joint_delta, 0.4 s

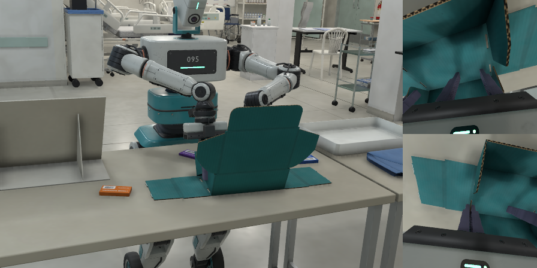R joints 101 18 -114 69 -84 67 -126, 618 -122 47, 24 -2 -97, 6 100 0, 3. L joints 85 16 -93 71 -110 67 -134, 635 50 18, 38 -9 -92, 23 97 0, 61. Torso joints 294. Base. Camera 1892 -666 607, -89 36 -29, 37 93 3

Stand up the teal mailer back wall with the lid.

R481508488528483476519497 L547513520531540560503506 T499 B500500500
